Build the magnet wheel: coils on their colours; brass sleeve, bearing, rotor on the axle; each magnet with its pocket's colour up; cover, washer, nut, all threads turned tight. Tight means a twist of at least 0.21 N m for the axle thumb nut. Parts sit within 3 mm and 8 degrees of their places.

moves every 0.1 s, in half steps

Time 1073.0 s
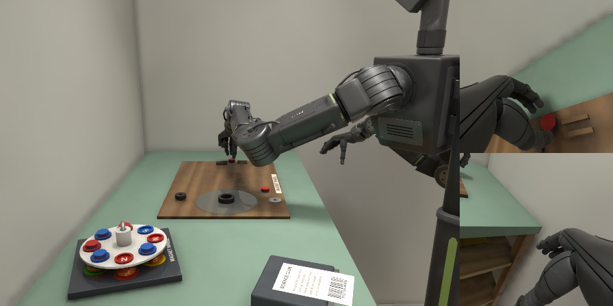C516 R596605603464593497442480579081t513490603i518589604m503590605r489590602l476588586e681603548 L501599590500600500535500406033t512484605i520438606m505437605r492466555l483467550e520564494

L503530499
hold
hold
L503504499
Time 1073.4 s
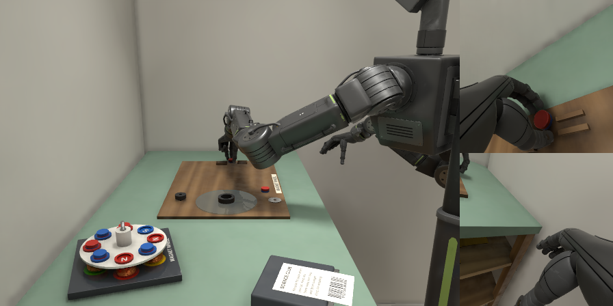C516 R596605603464593497442480579081t513490603i518589604m503590605r489590602l476588586e681603548 L501603590500600500535500406033t512484605i520438606m505437605r492466555l483467550e520566494

hold
hold
hold
L501498498t501497500i500504500m500503500
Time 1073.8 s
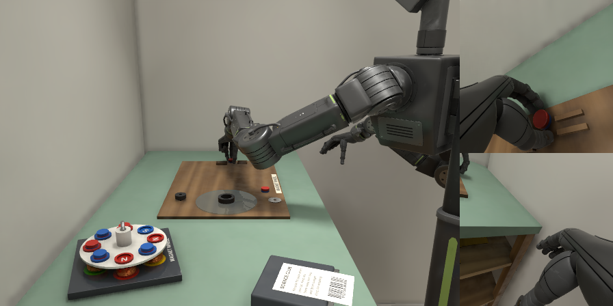C516 R596605603464593497442480579081t513490603i518589604m503590605r489590602l476588586e681603548 L501603590500600500535500406033t512484605i520438606m505437605r492466555l483467550e520566494

Lt501494500i500506500m500505500
Li500506500m500505500
Lt500495500i500505500m500505500
Lt500496499i499503499m500502499
